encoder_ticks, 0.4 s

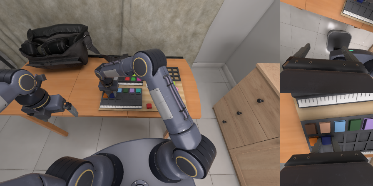R joints -31 68 3 70 -24 56 59, 503 100 40, 0 0 -100, -19 -98 0, 35. L joints -19 -12 -16 122 -25 73 12, 288 278 252, 0 0 -100, 0 -100 0, 110. Torso joints 465. Base. Camera 42 -11 716, 54 -10 -83, -17 -99 0
1698,2824,2083,2839,1774,2683,2722,35,1826,1913,1863,3432,1769,2876,2180,110,465,0,0,2048

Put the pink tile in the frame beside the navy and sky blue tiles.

1741,2738,2087,2929,1760,2672,2648,40,1826,1913,1863,3432,1769,2876,2180,110,465,0,0,2048
